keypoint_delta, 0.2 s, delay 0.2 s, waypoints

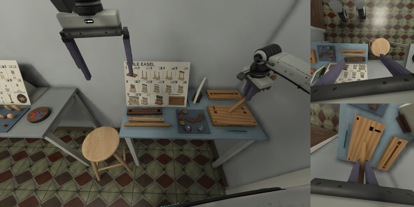R 497 452 455, 30 95 8, -13 -4 99, 17. L -151 223 335, 0 100 0, -99 0 -15, 128. Base. Head -8 48. Camera 1359, 0 74 67, 100 0 0

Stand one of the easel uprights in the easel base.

R531503512531486512538488478 L500500500 B499500500 E501499
